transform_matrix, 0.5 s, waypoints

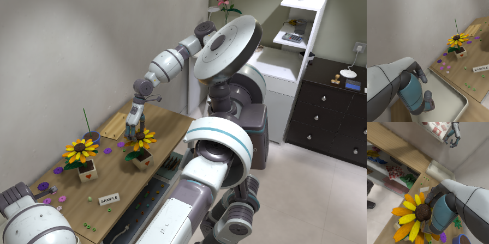R 504 -181 228, -1 -1 -100, 21 98 -1, 54, tips 20 18 153, 33 94 155, 9 91 154. L 602 439 353, 0 0 -100, -87 49 0, 14, tips 24 -34 133, 26 -82 135, 9 -54 93. Base. Camera -88 828 1271, 24 -73 -64, -95 -31 0
right matrix: -0.977 0.214 -0.010 0.504 0.214 0.977 -0.008 -0.181 0.008 -0.010 -1.000 0.228; gripper: 0.054; thumb: 0.020 0.018 0.153; index: 0.033 0.094 0.155; middle: 0.009 0.091 0.154
left matrix: -0.491 -0.871 -0.001 0.602 -0.871 0.491 0.003 0.439 -0.003 0.002 -1.000 0.353; gripper: 0.014; thumb: 0.024 -0.034 0.133; index: 0.026 -0.082 0.135; middle: 0.009 -0.054 0.093
base: 0.000 0.000 0.000

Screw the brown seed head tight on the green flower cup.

right matrix: -0.978 0.209 -0.008 0.504 0.209 0.978 -0.009 -0.181 0.006 -0.010 -1.000 0.227; gripper: 0.066; thumb: 0.022 0.015 0.153; index: 0.033 0.101 0.155; middle: 0.009 0.099 0.154
left matrix: -0.491 -0.871 -0.001 0.602 -0.871 0.491 0.003 0.439 -0.002 0.002 -1.000 0.353
